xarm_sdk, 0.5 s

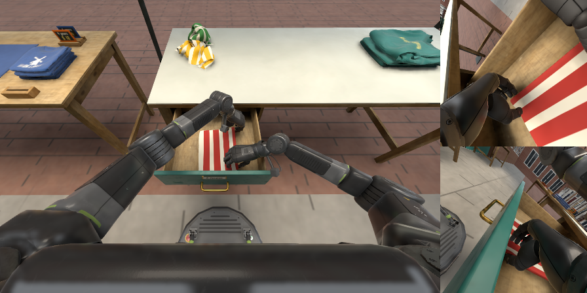R 371 -64 679, 0 21 -98, 0 98 21, 33, tips 15 23 124, 21 71 125, 4 71 126, -13 70 122, -28 71 110. L 573 -63 680, 19 21 -96, -4 98 21, 32, tips 15 -23 124, 21 -70 125, 4 -71 125, -13 -71 122, -28 -72 109. Base. Head 0 54. Camera 117 -2 1295, 50 0 -87, 0 -100 0
right.set_servo_cartesian([371.2, -64.3, 679.3, 167.7, 0.0, -179.9])
right.set_gripper_position(293)
right.move_thumb(15.0, 22.6, 124.5)
right.move_index(21.0, 70.6, 125.3)
right.move_middle(3.8, 70.8, 125.6)
right.move_ring(-12.8, 69.6, 122.1)
right.move_little(-28.4, 70.7, 109.5)
left.set_servo_cartesian([573.3, -63.4, 679.7, 167.6, 11.1, 179.9])
left.set_gripper_position(286)
left.move_thumb(15.0, -23.2, 124.3)
left.move_index(20.9, -70.2, 125.3)
left.move_middle(4.2, -70.7, 125.0)
left.move_ring(-12.8, -70.8, 122.0)
left.move_little(-27.9, -72.0, 109.1)
base.move(0.0, 0.0, 0.0)
head.move(0.1, 54.0)

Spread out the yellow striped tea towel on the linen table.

right.set_servo_cartesian([371.4, -67.5, 680.7, 167.7, 0.0, -179.9])
right.set_gripper_position(287)
right.move_thumb(15.1, 23.2, 124.3)
right.move_index(21.0, 70.3, 125.4)
right.move_middle(3.9, 70.5, 125.3)
right.move_ring(-12.8, 70.4, 122.0)
right.move_little(-27.6, 73.2, 108.9)
left.set_servo_cartesian([573.5, -66.0, 681.0, 167.7, 11.0, 180.0])
left.set_gripper_position(289)
left.move_thumb(14.8, -22.6, 124.5)
left.move_index(21.1, -70.8, 125.4)
left.move_ring(-13.1, -70.8, 122.3)
left.move_little(-27.9, -72.8, 108.9)
base.move(0.0, -0.1, 0.0)
head.move(0.0, 53.9)
